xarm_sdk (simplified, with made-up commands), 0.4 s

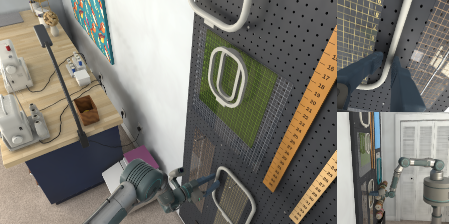R 427 679 1062, 70 71 -3, -71 71 -1, 25. Camera 386 -44 2148, -18 70 -69, 97 25 1
arm.set_servo_cartesian([427.3, 678.9, 1061.7, -166.2, 88.1, -121.0])
arm.set_gripper_position(240)

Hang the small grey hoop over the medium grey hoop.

arm.set_servo_cartesian([373.1, 634.2, 1087.3, -181.1, 83.7, -135.8])
arm.set_gripper_position(212)
